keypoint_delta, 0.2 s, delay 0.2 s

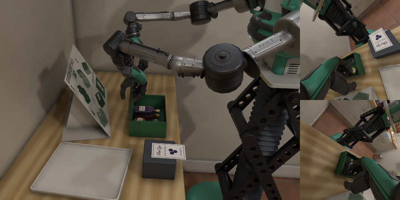R -48 479 1159, -33 93 -16, 88 24 -40, 26, tips 15 27 125, 21 67 126, 4 69 126, -13 68 122, -28 70 109. L -55 458 839, -31 93 17, -90 -24 -36, 30, tips 15 -24 125, 21 -70 125, 4 -69 125, -13 -70 121, -28 -72 109. Base. Camera 671, 2 49 87, 100 -4 0

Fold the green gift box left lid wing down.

R500512499516504492483495507t500510500i500489500m500490500r500492500l501490500 L498531506511502504489496496t500493500i500507500m500506500r500506500l500507500 B500500500
